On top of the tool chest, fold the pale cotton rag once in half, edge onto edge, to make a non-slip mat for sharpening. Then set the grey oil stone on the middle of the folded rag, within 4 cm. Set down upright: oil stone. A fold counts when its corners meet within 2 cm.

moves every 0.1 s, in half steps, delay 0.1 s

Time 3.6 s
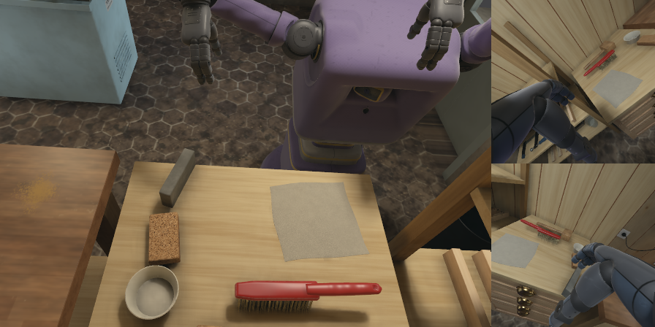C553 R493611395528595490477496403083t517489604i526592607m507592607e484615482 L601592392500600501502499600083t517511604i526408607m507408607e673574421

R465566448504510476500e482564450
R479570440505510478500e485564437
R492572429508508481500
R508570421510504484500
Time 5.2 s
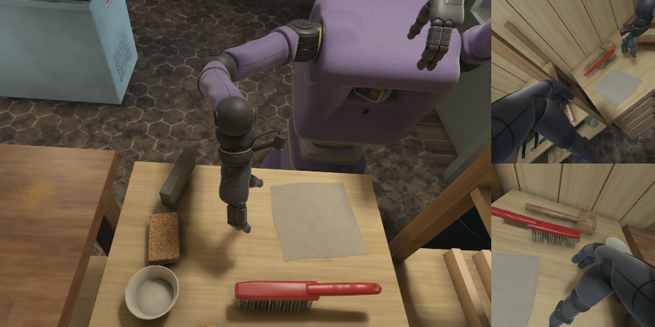C553 R519650330535593511464525410083t517489604i526592607m507592607e500629416 L601593392500600501502499600083t517511604i526408607m507408607e673574421

R567476468499514524500e560460456
R562476475498514523500e557462466
R556476480496514521500e556466470
R549472484495514519500e554468477
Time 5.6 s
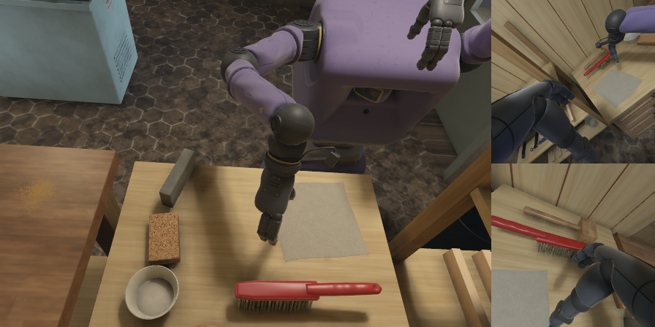C553 R533646322519598510451518415083t517489604i526592607m507592607e512620407 L601593392500600501502499600083t517511604i526408607m507408607e673574421

R541474487493512516500e548472479
R534476491491510515500e540478483
R528478493493510513500e537480488
R522480495493508511500e531482490
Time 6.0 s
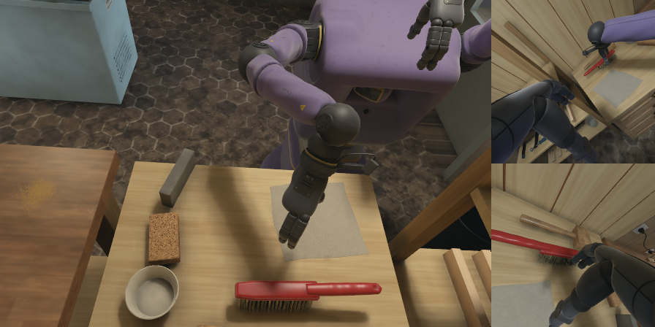C553 R542641318507600504442507419083t517489604i526592607m507592607e521613403 L601593392500600501502499600083t517511604i526408607m507408607e673574421

R517484499495506509500
R511488501
hold
R501496502498500501500
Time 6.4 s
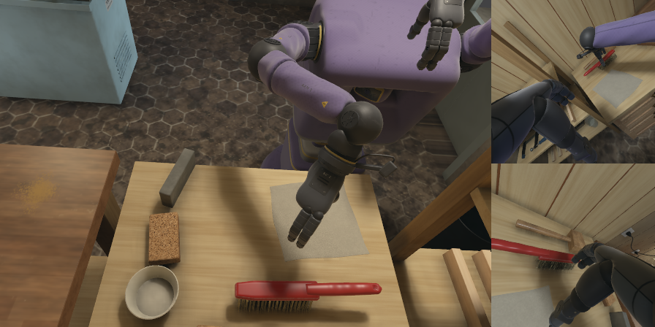C553 R545638317500600501438501422083t517489604i526592607m507592607e526610402 L601593392500600501502499600083t517511604i526408607m507408607e673574421

hold
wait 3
R503496503
R502494506
hold
